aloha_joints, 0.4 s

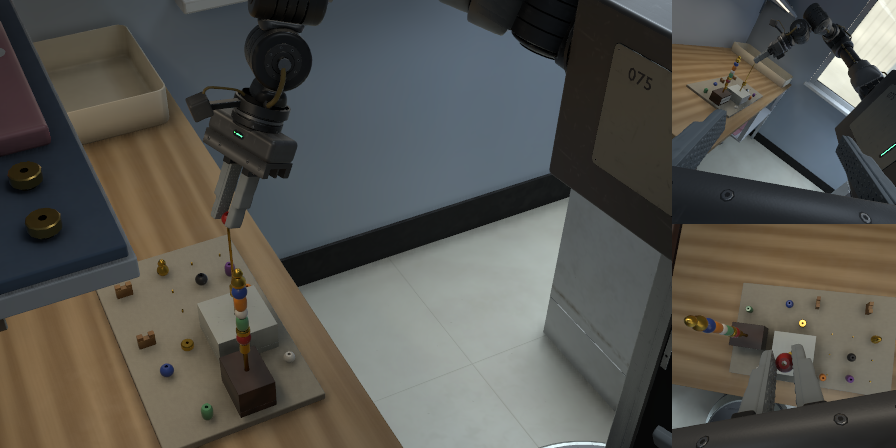R joints 114 55 -105 123 -71 -8 -35, 535 -320 231, 45 10 -89, 22 -98 0, 17. L joints 11 53 26 136 -62 41 -79, 352 246 335, 12 -99 -12, -93 -15 34, 110. Torso joints 737. Camera 915 523 972, -41 -65 -64, -84 54 0
[0.189, 0.923, 0.457, 2.379, -1.091, 0.707, -1.378, 1.00, 1.991, 0.956, -1.832, 2.144, -1.239, -0.143, -0.616, 0.15, 0.737]

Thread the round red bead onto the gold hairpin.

[0.190, 0.923, 0.457, 2.379, -1.091, 0.707, -1.378, 1.00, 1.974, 0.952, -1.834, 2.136, -1.229, -0.158, -0.624, 0.13, 0.737]
